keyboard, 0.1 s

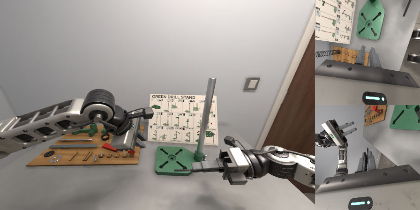R 118 293 232, -96 26 12, 28 90 33, 4. L -54 261 307, 36 84 41, -8 47 -88, 15. Base. Head -5 21. Camera 447, 0 36 93, 100 0 0

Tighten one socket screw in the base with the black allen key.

R> d23 f7 i2 q1 l1 x4 L> d22 f9 w6 k2 q1 l3
